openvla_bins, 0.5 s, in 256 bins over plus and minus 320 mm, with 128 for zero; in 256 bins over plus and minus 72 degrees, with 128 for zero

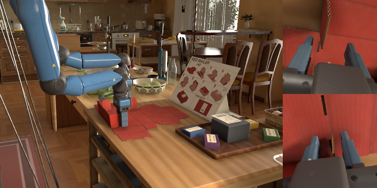R -88 132 1416, 4 95 29, 40 26 -88, 39. L -84 40 1634, 6 99 15, 39 12 -91, 59. Base. Camera 1310, 1 -96 -27

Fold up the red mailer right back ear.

148 113 123 149 126 138 162 92 140 123 145 130 119 53 128 128 128
